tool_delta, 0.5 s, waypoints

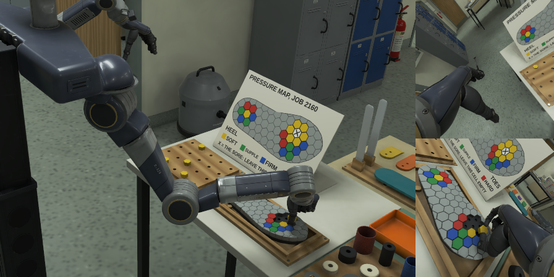R 297 943 1230, -1 100 3, 36 -2 93, 8, tips 18 30 107, 19 62 109, 7 45 63, -10 42 56, -22 42 51. L -191 676 1750, 0 100 0, -76 0 -64, 96, tips 15 12 123, 21 -106 124, 4 -106 125, -13 -107 122, -28 -104 102. Base. Camera 1846, 3 49 87, 100 -6 0

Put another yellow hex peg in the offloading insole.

R498499517500501503492t500512494i501486492m500500500r500500500l500500500 L500500500500500500500 B500500500
